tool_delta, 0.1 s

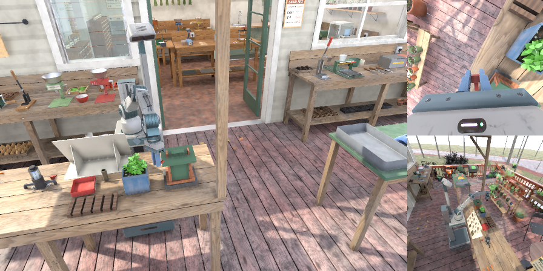R -257 761 1021, 3 98 -19, -69 16 71, 19. Base. Camera 1034, -1 51 86, 100 3 0

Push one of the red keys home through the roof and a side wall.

R468493486504496472482 B500500500
